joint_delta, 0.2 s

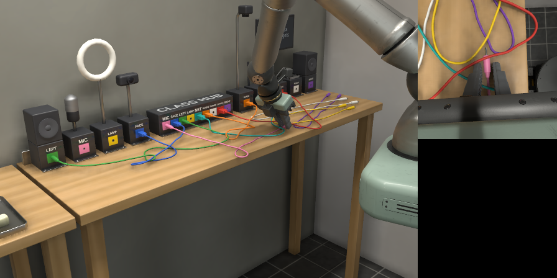R joints -10 47 -29 111 -23 30 113, 477 -228 16, -14 -52 -85, -97 25 0, 16. Torso joints 502. Camera -73 1084 497, 50 -79 -35, -85 -53 -3

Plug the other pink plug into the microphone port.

R500499500500500501499484
